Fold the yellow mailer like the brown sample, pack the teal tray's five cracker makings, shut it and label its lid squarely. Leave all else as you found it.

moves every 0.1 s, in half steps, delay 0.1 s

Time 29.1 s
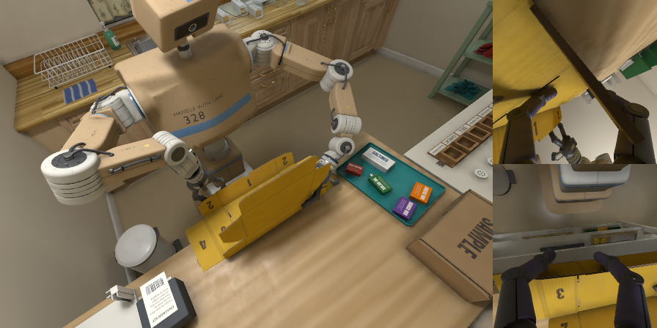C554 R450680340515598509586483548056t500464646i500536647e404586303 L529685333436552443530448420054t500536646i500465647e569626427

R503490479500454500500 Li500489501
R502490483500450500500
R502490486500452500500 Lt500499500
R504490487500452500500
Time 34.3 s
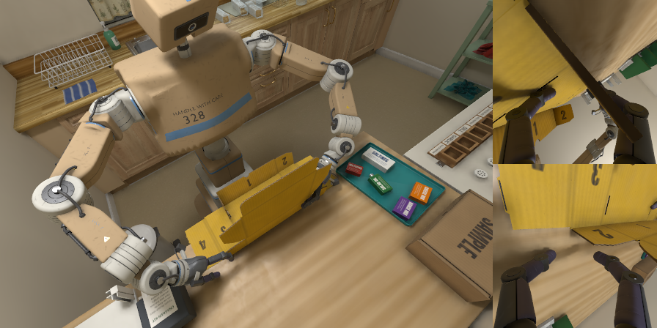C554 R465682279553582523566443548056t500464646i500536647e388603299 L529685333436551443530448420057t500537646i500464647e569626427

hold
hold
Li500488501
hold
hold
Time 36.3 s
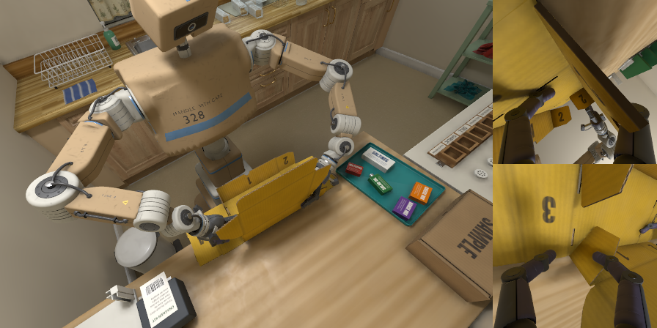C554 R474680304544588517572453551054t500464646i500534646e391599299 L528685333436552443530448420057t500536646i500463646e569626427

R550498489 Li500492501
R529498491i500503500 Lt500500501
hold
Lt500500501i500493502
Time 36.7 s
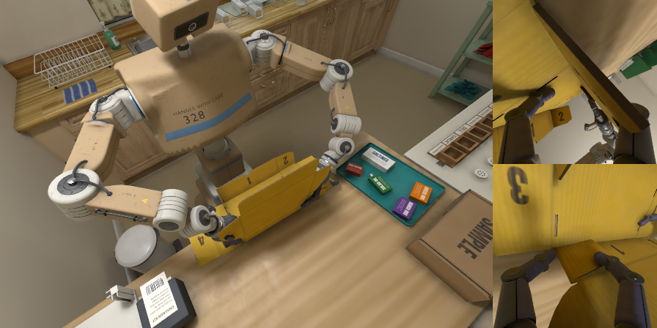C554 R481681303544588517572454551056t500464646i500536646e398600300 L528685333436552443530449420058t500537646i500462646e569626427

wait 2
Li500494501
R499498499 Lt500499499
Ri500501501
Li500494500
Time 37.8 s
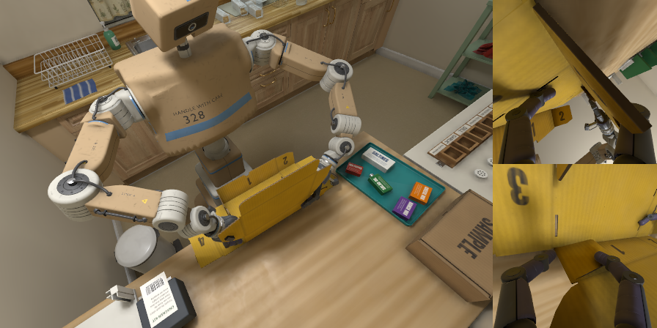C554 R481681303545588517572453552057t500463646i500538647e398600300 L528685333436552443530449420057t500537646i500463647e569626427

R435496509501500499500i500523498
R427498494503500497500i500518497
R425500481501494493500i500508498 Li500495501
R429500477498484487500i500496501
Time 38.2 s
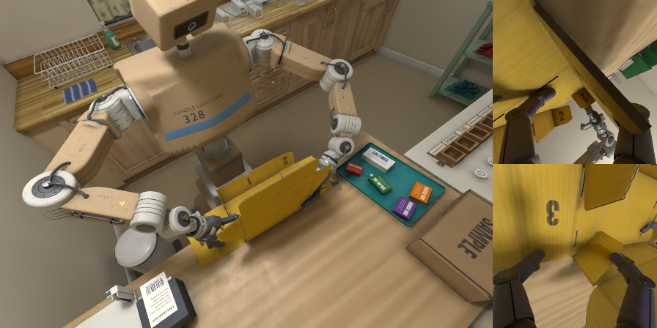C554 R467680302546587518571452551099t500446646i500562646e385599299 L528685333436552443530448420057t500537646i500463647e569626427

R424502488490466481500i500492501 Lt500498500
R417502512479448473500
R409500526473436467500
R408500530470432465500 Li500496501
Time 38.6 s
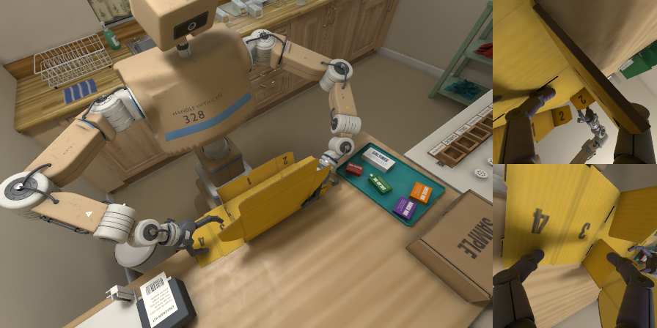C554 R447681303555579525536450578093t500446646i500555646e360602303 L528685333436552443530448420057t500537646i500463647e569626427

R411500530470434465500
R410500532465436461500
R411500530464440459500
R412502529462440458500
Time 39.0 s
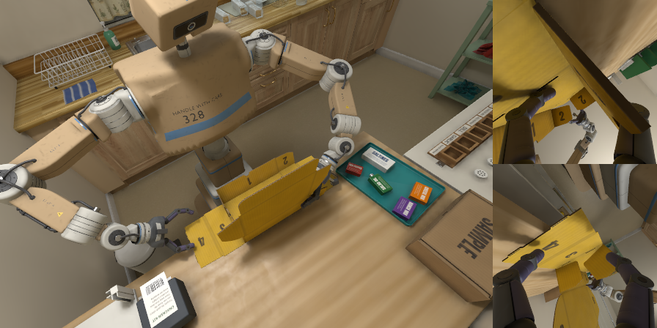C554 R430681309562571533489466593092t500446646i500555646e346603311 L528685333436552443530448420057t500537646i500463647e569626427

R419500527465446461500
R430500524471454466500 Li500496501
R454500518480468477500
R481498510490484491500
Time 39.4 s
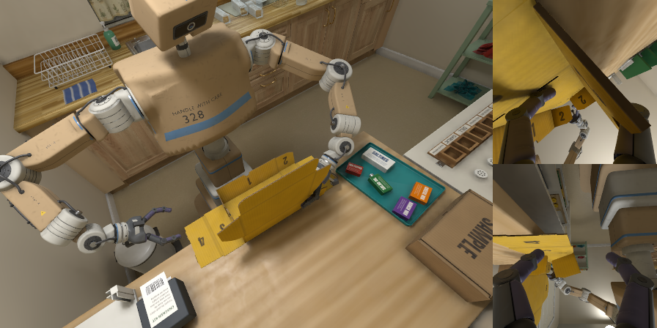C554 R414681314567562541450497587092t500446646i500555646e334605321 L528685333436552443530448420057t500537646i500464647e569626427

hold
R501498501
Li500497501
R499512504
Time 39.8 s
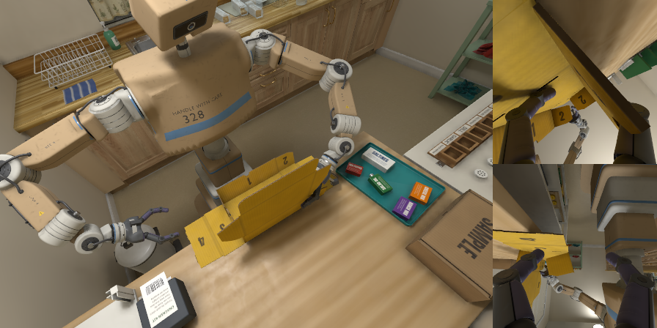C554 R413681315567562542447500584092t500446646i500555646e333606321 L528685333436552443530448420057t500537646i500464647e569626426

R498538511500502500500
R498560514
R498568514500504500500
R505558518e516526488
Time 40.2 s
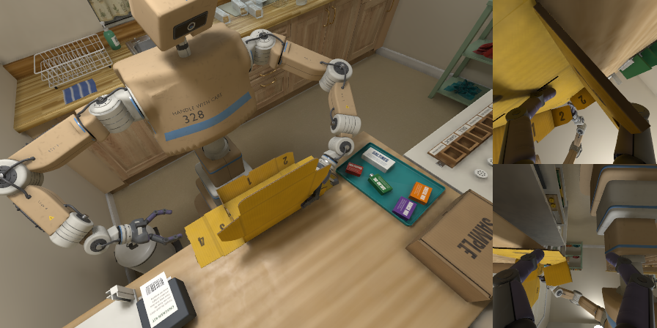C554 R413691317567561542447500585092t500446646i500555646e335607320 L528685333436552443530448420057t500537646i500464647e569626426

R518536522e512524492
R527508524499502501500 L500512503498498496500
R529478521497502503500 L500512503496498496500
R526454516495500506500 L500514503494498495500
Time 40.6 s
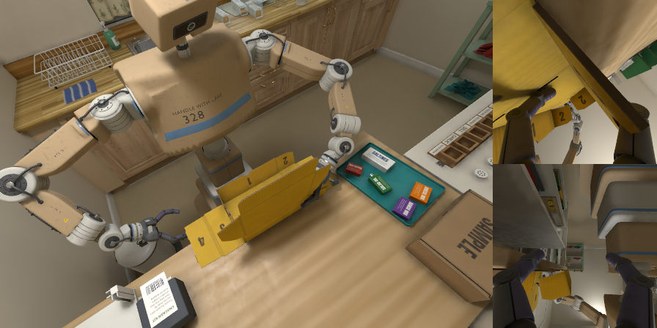C554 R417697321567562541448499586092t500446646i500555646e338611318 L528685333436552443530448420056t500536646i500464647e569626427

R519434509495500509500 L500516503494498495500
R519424509492500515500 L500518503494498495500
R528422511490500518500 L501518501495498493500i500495501
R540424515486500522500 L501520501494498492500
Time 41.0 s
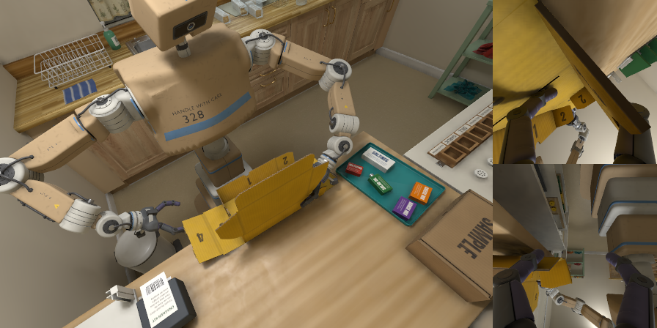C554 R421684323562569537449500586092t500446646i500555646e334607320 L528685334437551441529445422054t500537646i500466646e569626428

R551428519483500528500 L501520501493496493500i500493501
R558436520479502532500t500499499e577458435 L501522501493496493500
R568446520476504535500e619438421 L501522501494498492500i500490502
R570460520472510534500 L501522501495498493500i500489502
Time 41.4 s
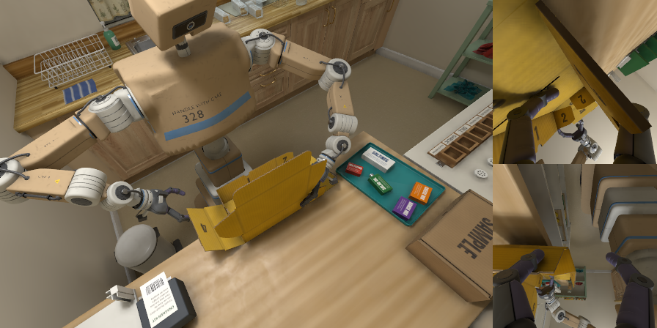C554 R433669327543587523451502587093t500446646i500555646e350598308 L528685334438550439528442424051t500537646i500469645e569627429

R566474519472516528500 Li500487502
R559486518471520520500e660428474 Li500486502
R551498519471524514500e661434497 Li500485502
R546502517472526510500t500500501e661444518 Li500484503
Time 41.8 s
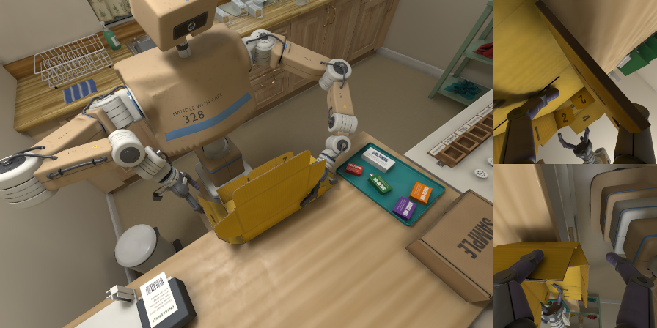C554 R445666329529596497464514592093t500445645i500555646e385582302 L528685334438550439528442424051t500537646i500469645e569627429

R549504520474524509500t500500501e664444542 Li500483503
R556506518474518509500e661446564 Li500482503
R565508515475506510500e637464569 Lt500497500i500480503
R569508510481492512500t500502501e605484562 L483522501i500477503
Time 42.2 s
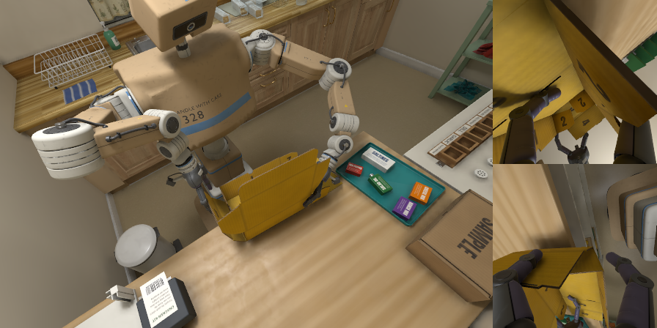C554 R452667330523594476479529593095t500443646i500555646e409574309 L531685334439550438529442424049t500538646i500472645e569627430

R571510507484482515500t500503501e582494552 Li500474502
R566512508490474518500t500503501e560500541 Lt500495500i500472502
R570510517498466520500t500503501 Li500470502
R573512523506462524500t500504501 Lt500494500i500469501
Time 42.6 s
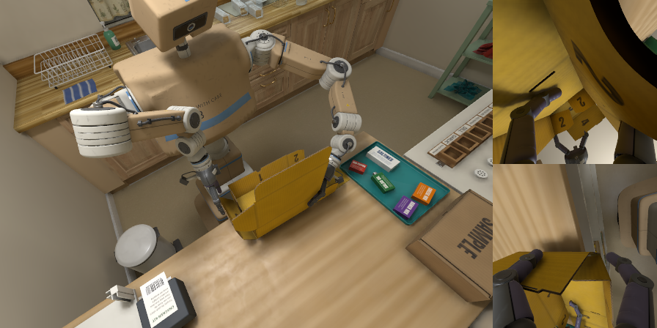C554 R462670329519593469472536589095t500443646i500555646e424572318 L535685335440548436532442426052t500539646i500471646e570627432

R500498503500500500500 L499498501500500500500t500491500
Lt500490500i500472500
Rt500502500 Lt500493500
Li500485499
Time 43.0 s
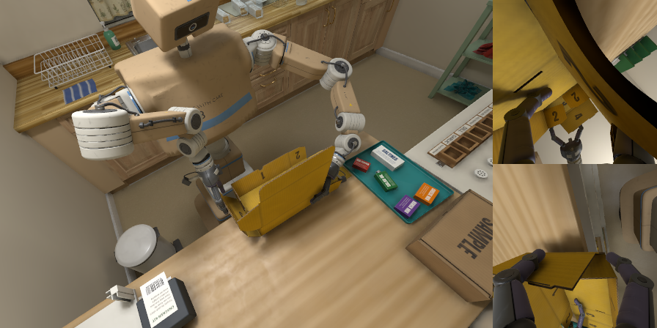C554 R463670329521593469475536590091t500447647i500555646e424572317 L536684335437545436534442426056t500530646i500457648e570627432

Lt500499500i500487499
Rt500499500 Lt500495499i500494499
L496512502t500490498i500511498
Rt500499500 L496514502504500493500t500484495i500522495
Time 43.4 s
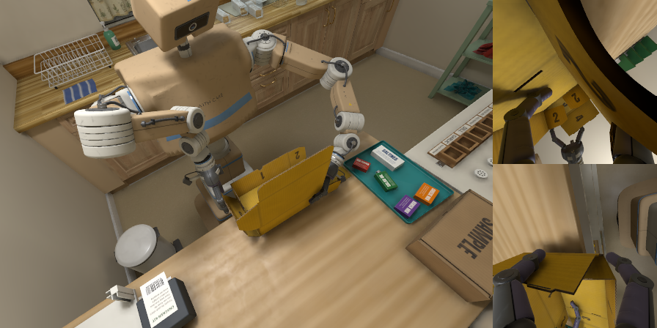C554 R462670329519593469473536589091t500447646i500555646e424572318 L536684335438545436534442426054t500528646i500458648e570627432

Rt500499500 L497516500504500496500t500487496
L497514500504498498500t500489498
Rt500499500 L497510500t500519504i500491503
R496498502t500499500 L496510502504500498500t500525504i500485504
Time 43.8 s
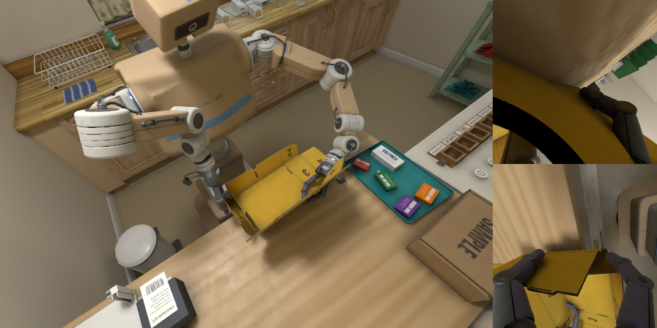C554 R462670329519593469472536589092t500446646i500555646e424572318 L536687334438548437533444424022t500517644i500479643e569627431

L497512500504500501500t500527503i500482504
Lt500516501i500481503
Rt500499499 L497498500499500499500t500509500i500480502
Lt500503500i500479502
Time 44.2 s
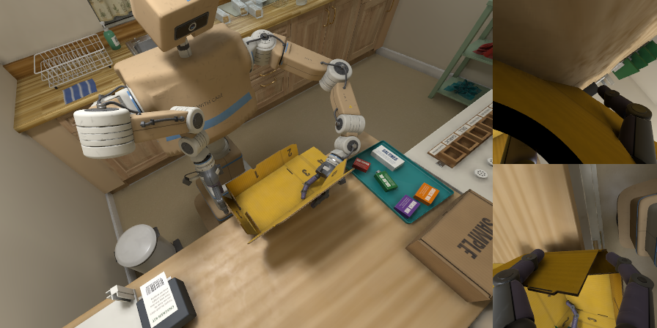C554 R462670329519593469472535589093t500445646i500555646e424572318 L536686334437548438534445423055t500545647i500473647e569627430

Lt500498500i500479501
Lt500495500
Lt500494499i500481500
Lt500494499i500481500
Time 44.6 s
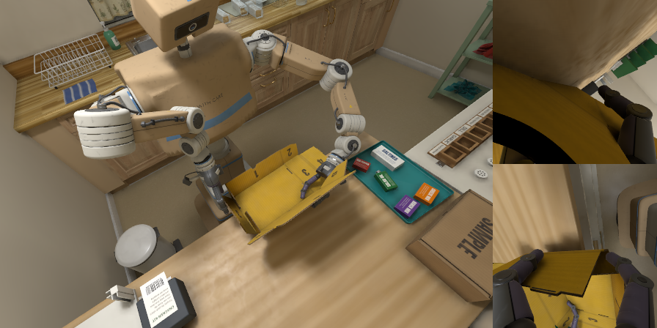C554 R462670329519593469472535589093t500445646i500555646e424572318 L536685334437547437534444424057t500542646i500469647e569627430

Lt500494499i500481500
L495508506t500495500i500481500
R499496501500502497500 L495512509506500500500t500496500i500481500
R500496503500504494500t500500501 L495516509t500497500
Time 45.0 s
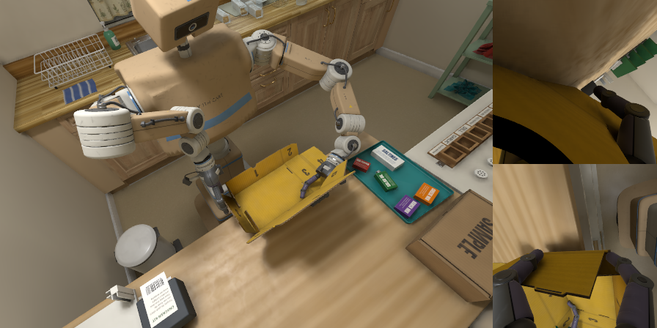C554 R462670329519593469473536589093t500445646i500555646e424572318 L536685334437546437534444424051t500535646i500468646e569627430

L493516507504500501500i500480500
Rt500501501
Rt500501500 Li500478501
Lt500500501
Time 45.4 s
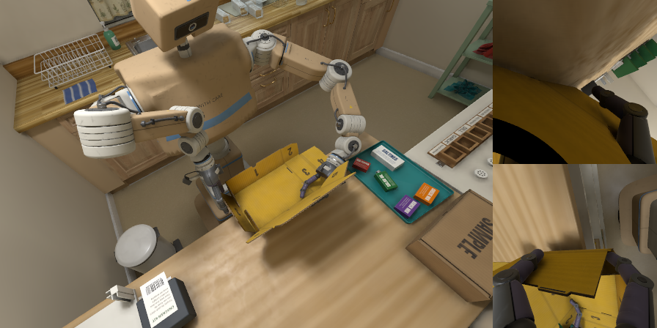C554 R463670329521593468475536590093t500445646i500555646e424572318 L536686334436546438535446423048t500533646i500469646e569627429

R490494499 Lt500503501i500475500
R471484496 Li500474500
R460470494 Lt500503500i500473500
R463448494 L495514506501498496500t500502500i500473500
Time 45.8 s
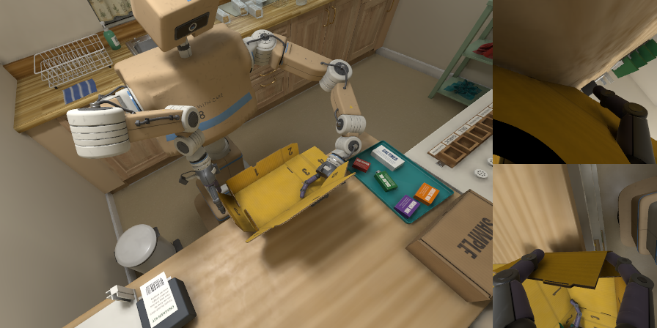C554 R459668328521593469475536590092t500446646i500555646e422571317 L536686334436546439535446423051t500536646i500468646e569627429

R474430496 Li500472500
R487416496 Lt500501500i500471500
R507422498504496501500
R543446506511490502500 Li500470500
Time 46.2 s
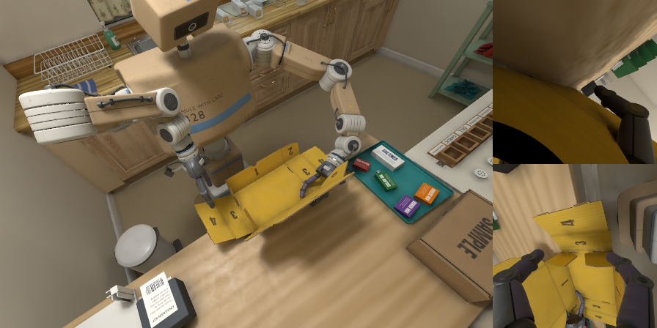C554 R455652327521593469474536590092t500446646i500555646e410560317 L536686334436546438535446423053t500537646i500467646e569627430

R574474510517486505500e516506501 Li500470499
R593492513521482503500e538518502 Li500469499
R601504516523480502500
R601508516523480502500 Lt500500499i500469499
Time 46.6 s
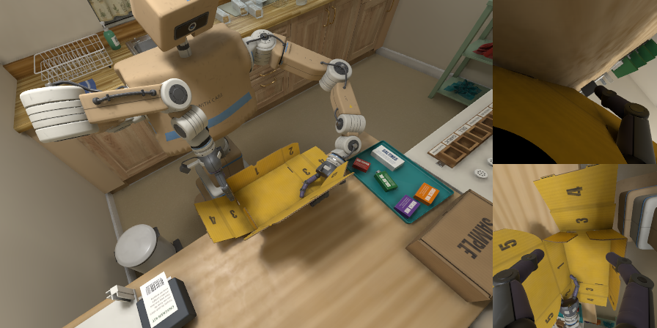C554 R475648330521597487461520590092t500446646i500555646e414562318 L536685334436546438535446423055t500537646i500466646e569627430

R597516517521482500500 Lt500499499
R592532521521482500500 Li500468498
R581552524518484500500
R561574525514488499500
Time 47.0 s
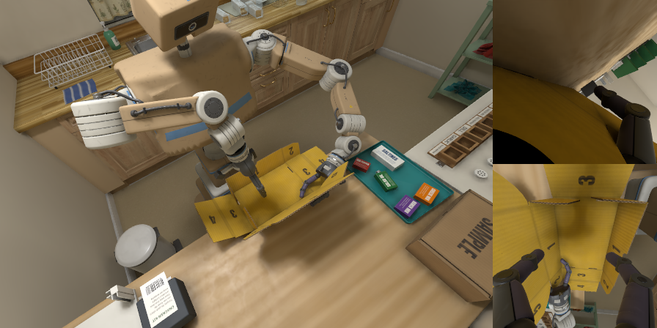C554 R493653334520598504451506587092t500446646i500555646e425568320 L536685334436546438535446423055t500537645i500466646e569627430

R542590525511492499500 Li500468498
R525600517507494498500
R510600509 Li500468498
R500600506 Lt500500501
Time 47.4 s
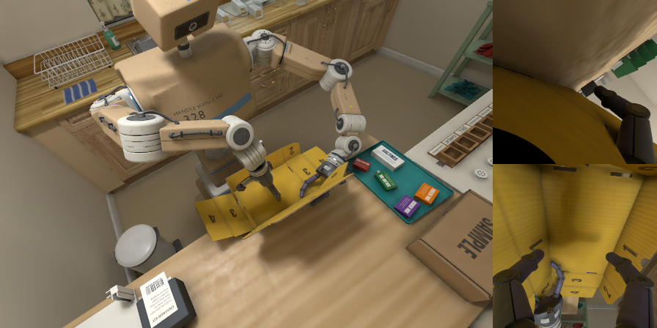C554 R502673338519597512445500584092t500446646i500555646e436583323 L536685334436546438535446423055t500537645i500465646e569627430

R497586503500500500500e519554506 Li500468498
R496558502
R496536502 L496514507i500468498
R496514502 L496502507i500467498
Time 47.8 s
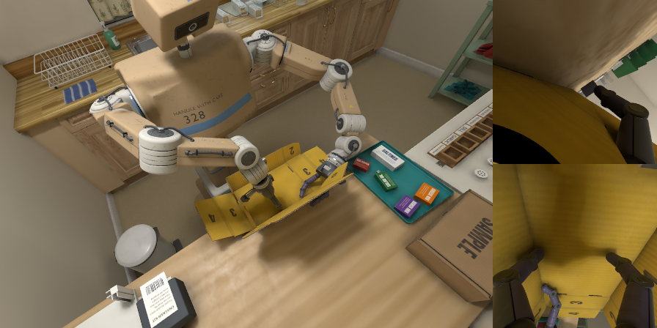C554 R502689339518598513445499584092t500446646i500555646e440594323 L536685334436546438535446423056t500537646i500465646e569627430

R496508499t500499500i500499501 L495494509
R496508496500500500500i500498501 L495498509504500496500
R495508490 L496504507507502495500t500496499i500496499
R493508483t500497500 L496508507507502495500t500487497i500521497
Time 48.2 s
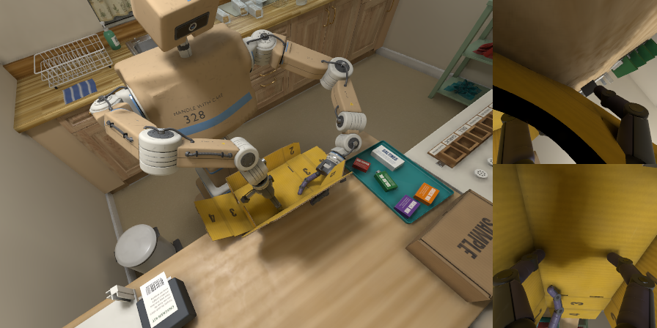C554 R503689338519597513445500583092t500448646i500557646e440595323 L536684335436548439534447422066t500536646i500454647e570626430

R492508479i500495501 L497506506507502495500t500479494i500536492
R492508479t500495500 L499502504507502495500t500480494i500538490
R492508476i500493501 L499500504507502495500t500513503i500494502
R492508476t500494500i500492502 L499498504505500494500t500524505
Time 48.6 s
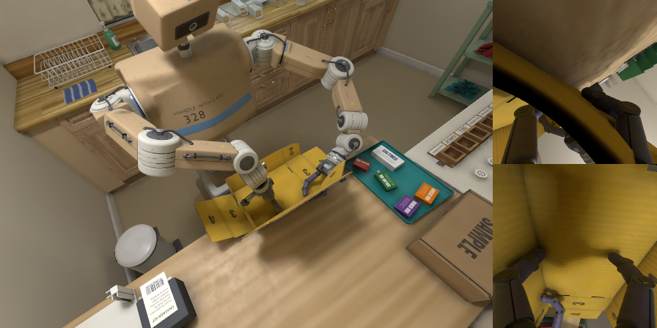C554 R503689336519597513444500583093t500449646i500558646e439595322 L536685336436552443532450420013t500517641i500487640e570625429

R492508482t500493500i500491502 L497498506504500496500t500526504
R494508489499502501500t500493500i500491502 L497498503t500516501
Rt500498500i500493501 Lt500508500
Rt500503500i500489501 Lt500502500
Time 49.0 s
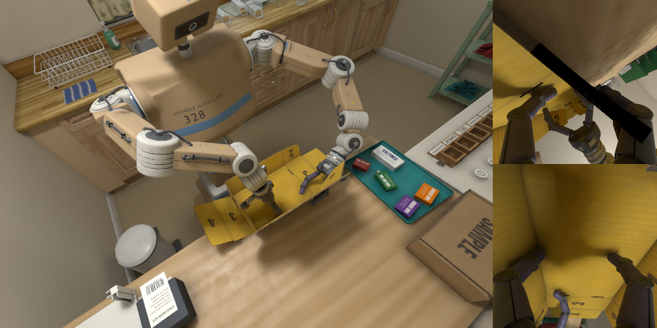C554 R502689334519597513444500583093t500448646i500557646e439595322 L536685337437554444531451418064t500546647i500465647e570623428

Rt500507500i500485501 Lt500498500
Ri500485501 Lt500495500
Rt500504500i500486501 Lt500494500
Rt500501500i500490501 Lt500494500
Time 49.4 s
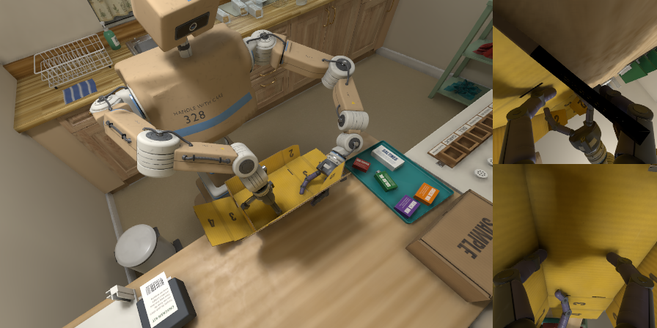C554 R502689333519597513444500583087t500451646i500555646e439595322 L536685337437554444531451418062t500543646i500464647e570623428

Rt500499500i500492501 Lt500494500
Rt500498500i500494501 L496496504t500495500
Ri500496501 L494494513500504500500t500496500
Rt500497501 L494494522500506500500t500497499
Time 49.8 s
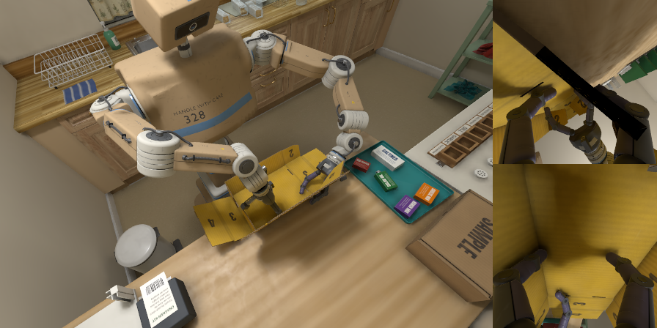C554 R502689333519597513444500583087t500450646i500554646e439595322 L536685338436554445530452418056t500537647i500464647e570623429

Ri500497501 L493496523
Rt500496500i500498501 L491500522500502500500
L494508516500502500500
L495514509
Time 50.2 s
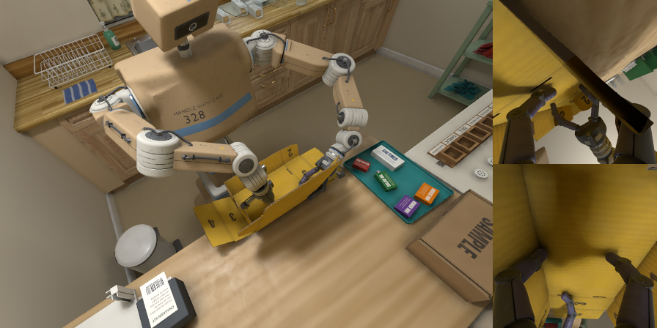C554 R502689334519597513444500583087t500451646i500554646e439595322 L535685341435554447528452417058t500539646i500464647e571623431

L495516506t500495500
L495520506500500497500
Ri500499501 Lt500493500
Rt500496500 L496518504t500492500i500495501
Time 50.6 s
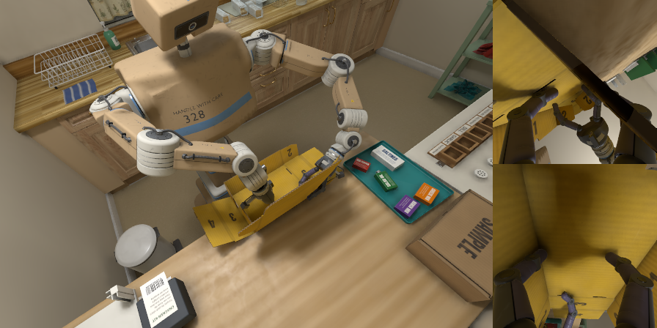C554 R502689334519597513444500583087t500450646i500554646e439595322 L535686342434554447528452417056t500541646i500468646e571623431

Lt500491499i500494501
Lt500490499i500493501
Lt500489499i500492501
Li500491502
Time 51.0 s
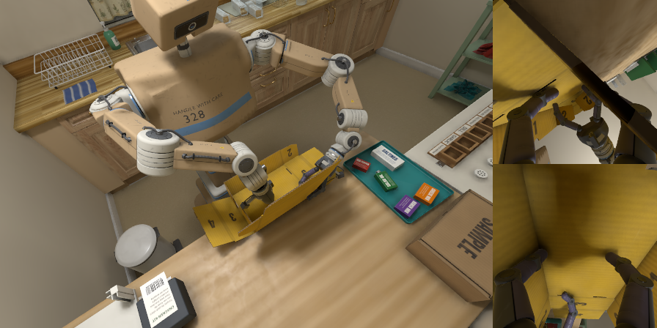C554 R502689334519597513444500583087t500451647i500554646e439595322 L535686342434554447528453416055t500540646i500468645e571623431

L497518503t500489499i500491502
L496524504t500489499i500490502
R494504495 L496528504t500489499i500490502
R493486499 Lt500488499i500489502
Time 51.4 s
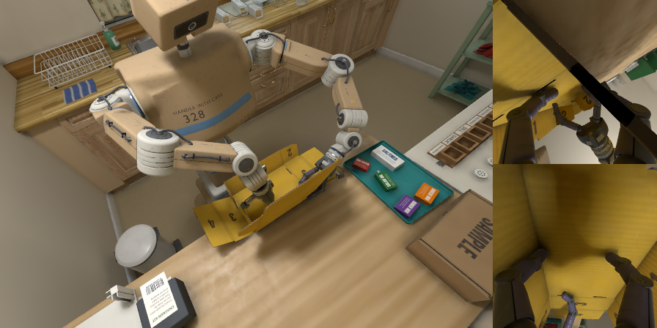C554 R502689334519597512444500583087t500450647i500554646e439595322 L535686342434554447528453416054t500538646i500468645e571623430

R490462505 L497528503i500487503
R488432511t500496499i500501500 Li500486503
R482414514 Li500485503
R480402514t500499500 L497526503493498493500t500494499i500484503
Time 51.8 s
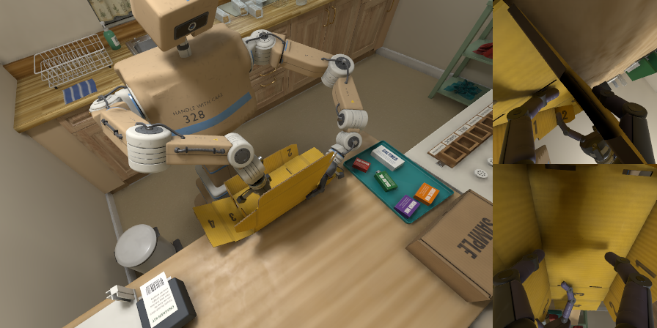C554 R500679335519597512445501583091t500446646i500553647e437590321 L535686342434554448528454416048t500534646i500469645e570623430

R474402511 L497526503491498492500i500483503
R458408508503500497500 L497526503490498491500t500495499i500482503
R439426502504500496500e429450471 L497524503490498491500i500480503
R417452493507500493500e408468455 L497524503490498491500t500496499i500479503
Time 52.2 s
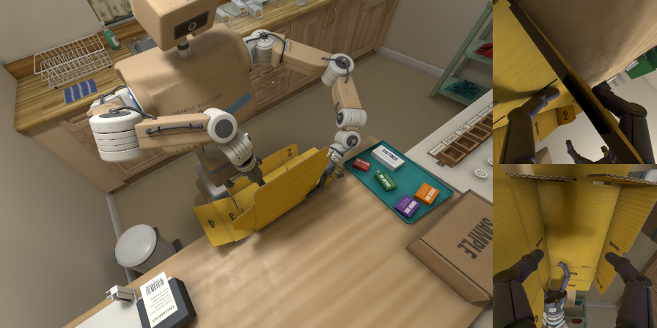C554 R493659337521597512445501583092t500445646i500554647e428577318 L535686343435553446527450418047t500533646i500470645e571624432

R403480488508500491500e392492446 L497524500490498491500t500497499i500477503
R396492487509500490500e382508448 L497524500490498491500i500475503
R392498486509500490500e373516456 L499524501490498491500t500498499i500474503
R394498486509500490500e369520469 L499524501490498491500t500498499i500473503
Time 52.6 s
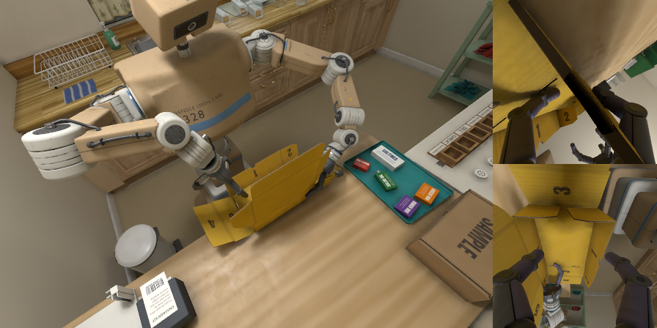C554 R473655335529594517445501584092t500445646i500554647e405573308 L534686343436553444526446420047t500534646i500470645e571624434

R394498486511500488500e359526481 L499524501488498492500t500499500i500472503
R393502485511500488500 L497526503488500492500i500471503
R394506483511500488500 L496526502491500492500t500499500i500471502
R397516480512500487500 L497526500493498493500i500470501
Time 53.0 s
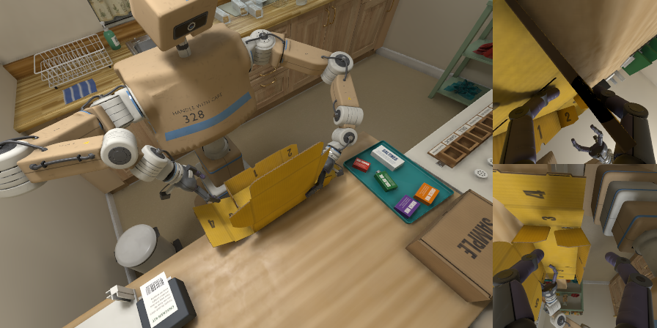C554 R450655332538589523446501584092t500445646i500554647e375579304 L534685343437552442524443422049t500535646i500470646e572624436

R404528475513500482500 Li500468501
R408538471515500481500 Lt500499499i500468500
R416548473516498479500 Li500467500
R438566482514498478500 Li500466500
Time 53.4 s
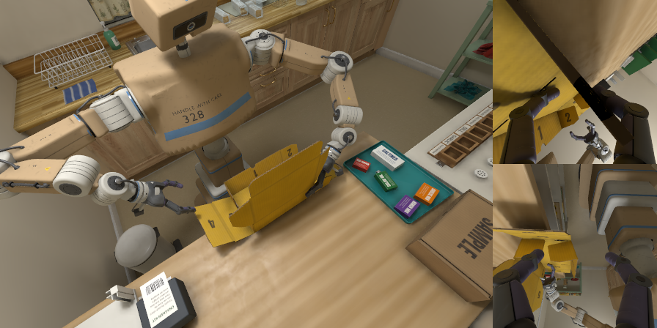C554 R430661327550580532446500584092t500445646i500554647e344594313 L534685343438552442524442422050t500536646i500469647e572624436

R464580492513500479500 Lt500499500i500465499
R492576503511500485500 Li500464499
R506560508505500491500 L497528500
R507532507501502496500 Li500463498
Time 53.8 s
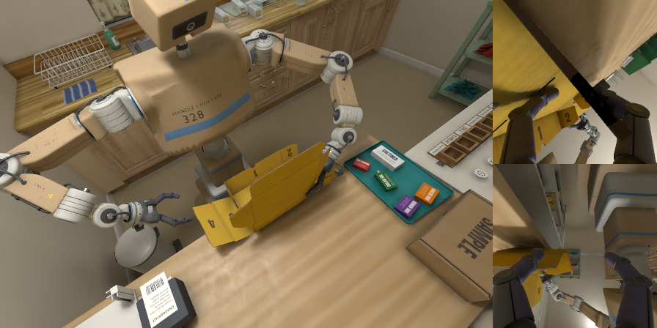C554 R424679326561568540445500584092t500445646i500554647e335605319 L534685343438552441524442422052t500536646i500468647e572624436

Li500463498
R501498501 Li500462498
hold
Li500462497
Lt500500501i500461497
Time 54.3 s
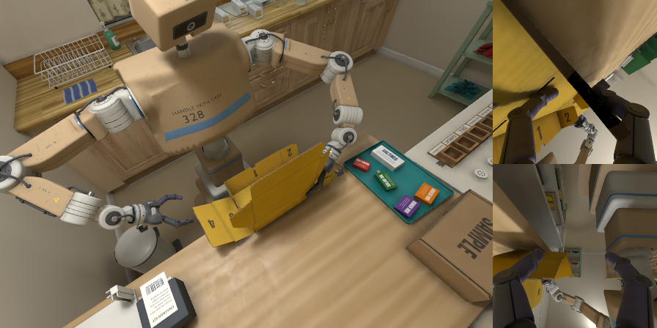C554 R424680326562568539446500584092t500445646i500554647e335605319 L534685343438552441524441423052t500536646i500468646e572624436

R504498501
Li500461497
Li500461497
R501498501
